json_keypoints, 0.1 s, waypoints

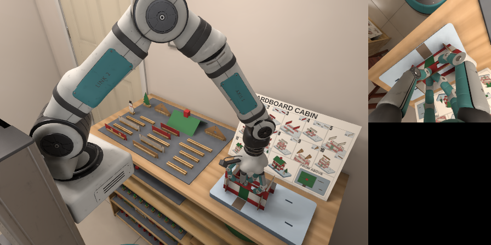R 418 -370 918, 2 1 -100, 100 -9 2, 2, tips 0 -6 146, 41 -13 147, 6 8 146, -6 8 146, -41 -13 147. Base. Camera -161 -499 1577, 67 45 -59, 55 -84 -1
{"arm": {"points": [416.0, -371.7, 1038.0, 407.3, -369.2, 917.9, 429.1, -371.1, 918.3], "thumb": [0.0, -5.9, 145.7], "index": [40.7, -13.3, 146.6], "middle": [6.4, 8.3, 146.1], "ring": [-6.3, 8.3, 145.9], "little": [-40.7, -13.3, 146.6]}, "base": [0.0, 0.0, 0.000]}

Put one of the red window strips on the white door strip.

{"arm": {"points": [416.2, -371.6, 1034.8, 408.5, -369.1, 914.7, 428.4, -370.9, 915.0], "thumb": [0.0, 3.2, 140.0], "index": [40.4, -13.3, 146.5], "middle": [0.6, 1.4, 141.1], "ring": [-0.6, 1.3, 140.7], "little": [-40.4, -13.3, 146.5]}, "base": [-0.2, 0.0, 0.000]}
